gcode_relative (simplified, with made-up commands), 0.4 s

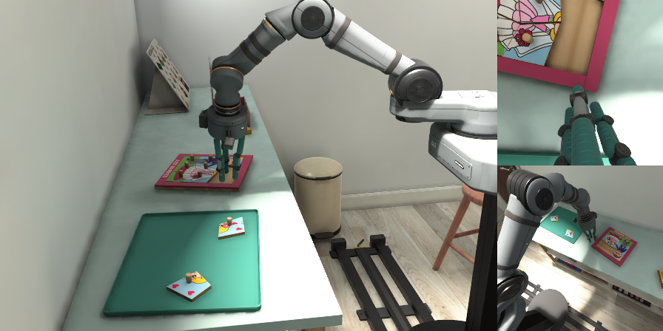R 655 -188 66, 4 -25 -97, -75 -64 13, 27. Base. Camera 689 1094 614, -7 -92 -38, -99 9 -5

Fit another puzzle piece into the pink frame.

G91 G1 X4.8 Y95.1 Z0.2 A5.3 B0.8 C-0.4 S27.0
